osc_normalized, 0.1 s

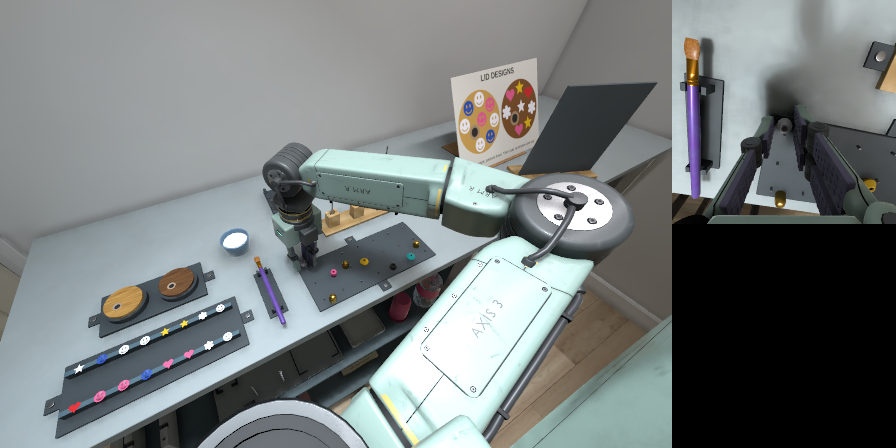R 605 -149 21, 0 0 -100, 22 -98 0, 22. Base. Head -28 45. Camera 228 -38 523, 63 -33 -71, -46 -89 0

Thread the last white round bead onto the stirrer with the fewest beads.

[0.000, 0.000, 0.000, 0.000, 0.001, 0.013, 0.82, 0.000, 0.000, 0.000, 0.000, 0.000]
